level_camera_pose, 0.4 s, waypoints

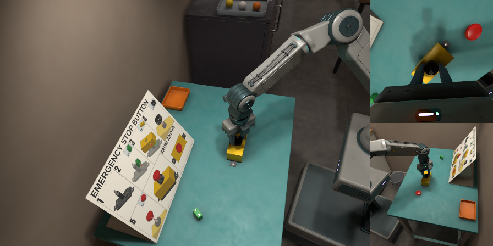R 107 823 588, -1 100 1, 88 0 47, 37. Base. Camera 893, -9 77 64, 99 11 0
R527706397499600501588500547037 B500500500

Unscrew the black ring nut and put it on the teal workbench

R526706397499600501520499598027
